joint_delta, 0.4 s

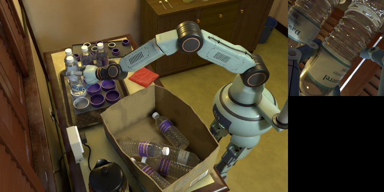R joints 21 49 73 54 -22 -142, 750 -375 131, 71 -61 -37, 60 79 -15, 71, tips 0 -36 151, 27 38 143, -42 22 145. Torso joints 316. Base. Camera 835 645 1021, -28 -62 -73, -91 41 0

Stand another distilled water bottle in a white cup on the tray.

R500514504466489536485t500518496i499492501m503485498
